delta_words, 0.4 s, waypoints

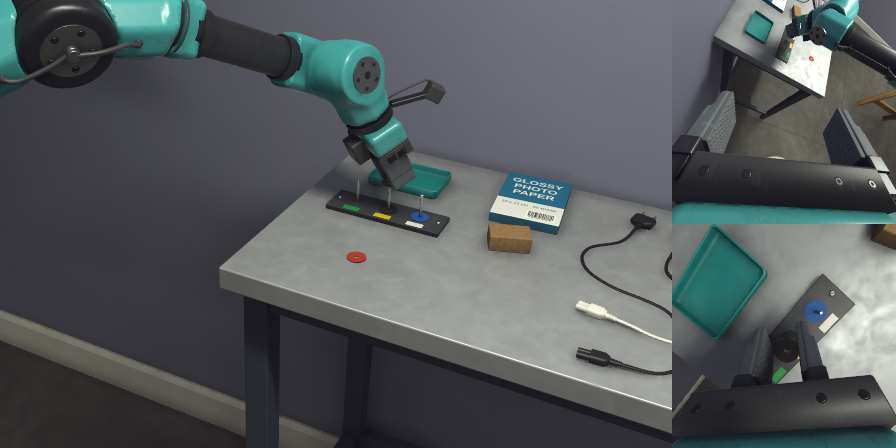R 113 537 1109, 44 88 19, 41 0 -91, 27. L -264 287 1339, 76 52 -39, -26 -31 -91, 94. Camera 608, 2 49 87, 100 -4 0

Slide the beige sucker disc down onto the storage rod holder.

R down 3 near 1 close 4
